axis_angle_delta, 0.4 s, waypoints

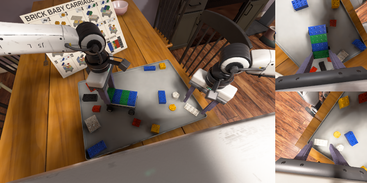R 315 -313 810, 0 0 -100, 84 55 0, 72. L 436 29 843, 0 0 -100, -92 39 0, 62. Base. Head -14 57. Camera 138 -17 1291, 53 -13 -84, -24 -97 0

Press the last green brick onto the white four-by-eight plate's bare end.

right position: 0.0 0.0 0.0
left position: -0.1 0.0 -1.1; rotation: 0.21 0.96 -0.16 0.5; gripper: 5.3
base: 0.0 0.0 0.0
